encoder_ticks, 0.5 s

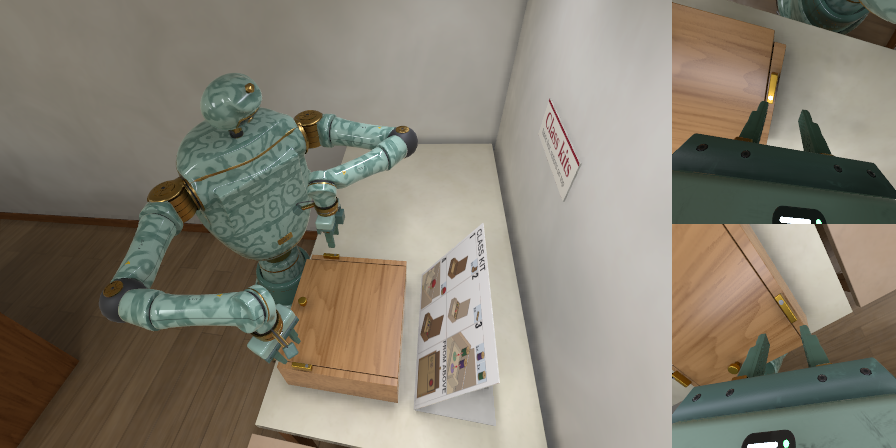R joints 98 44 -91 92 -118 101 0, 535 -220 195, 3 11 -99, 29 -95 -10, 44. L joints 96 30 -89 130 126 -111 -6, 332 86 194, 0 0 -100, -62 79 0, 44. Torso joints 324. Base. Camera 952 -276 959, -61 37 -70, 63 76 -14
3162,2546,1017,3091,705,3194,2043,44,3141,2393,1038,3526,3477,782,1979,44,324,0,0,2048

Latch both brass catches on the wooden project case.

3208,2462,946,2987,706,3222,1770,44,3141,2339,1033,3483,3468,788,1987,44,324,0,0,2048
